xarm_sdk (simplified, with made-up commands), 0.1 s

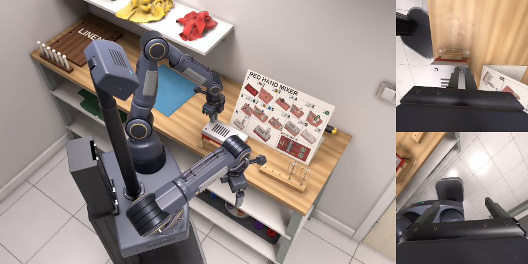R 296 -241 346, 0 0 -100, -1 -100 0, 110. L 396 239 132, 0 0 -100, 82 57 0, 13. Base. Camera 17 -838 1484, 17 60 -79, 95 -30 -2
right.set_servo_cartesian([296.2, -241.4, 346.2, -179.8, 0.0, -0.5])
right.set_gripper_position(850)
left.set_servo_cartesian([395.7, 239.2, 132.3, 179.7, 0.1, 125.1])
left.set_gripper_position(103)
base.move(0.0, 0.0, 0.0)

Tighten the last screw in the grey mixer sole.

right.set_servo_cartesian([296.3, -241.6, 346.2, -179.8, 0.0, -0.5])
left.set_servo_cartesian([396.1, 239.3, 132.8, 179.8, 0.0, 135.8])
left.set_gripper_position(2)
